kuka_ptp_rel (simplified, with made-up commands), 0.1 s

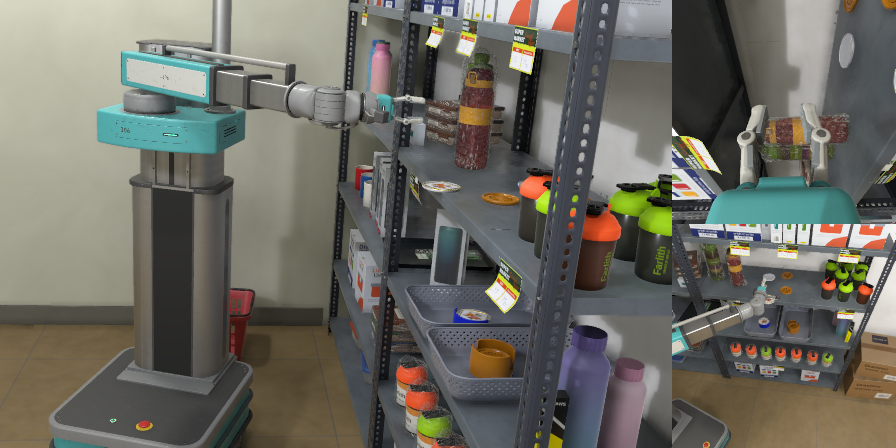R joints -59 96 111 90 -50 0, 343 771 1273, -33 95 0, 1 0 -100, 30. Torso joints 774. Camera 2046 938 1507, -94 -19 -28, -21 98 6

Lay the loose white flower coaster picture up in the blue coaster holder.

PTP_REL {A1 0.00, A2 -0.1, A3 -0.1, A4 -0.33, A5 0.00, A6 0.21}
SET_torso({t1 -9.9})
